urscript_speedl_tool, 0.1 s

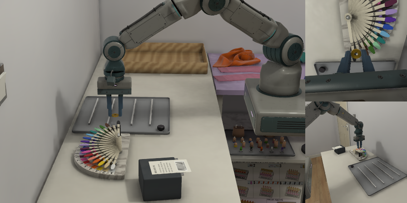R -123 676 1577, 0 100 1, -100 0 -4, 23. Base. Camera 806, 0 37 93, 100 0 0

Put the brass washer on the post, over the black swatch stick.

speedl(in_tool([0.209, -0.033, -0.004, -0.01, -0.01, -0.12]), a=5)
rq_move(255)
set_base([0.000, 0.000, 0.00])
